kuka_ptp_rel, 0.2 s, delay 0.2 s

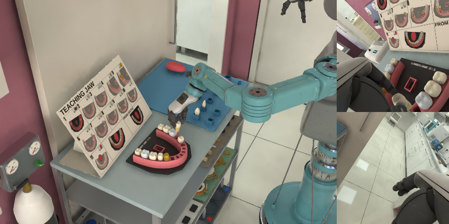R joints 67 74 -28 137 73 -103 61, 400 -330 272, 0 0 -100, 98 -20 0, 96, tips 15 -12 123, 21 106 124, 4 106 125. L joints 103 72 -104 100 54 -89 104, 490 508 124, 0 -1 -100, -30 -95 1, 10, tips 15 -28 125, 16 -61 126, 7 -44 66. Torso joints 306. Base. Camera -174 1494 1133, 45 -63 -63, -81 -59 1

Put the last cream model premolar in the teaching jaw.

R: PTP_REL {A1 -0.01, A2 -0.03, A3 -0.03, A4 -0.07, A5 -0.05, A6 0.01, A7 -0.04}
L: PTP_REL {A1 -1.28, A2 0.44, A3 -0.18, A4 -0.29, A5 -0.20, A6 2.22, A7 -0.51}
L: GRIP(0.0)
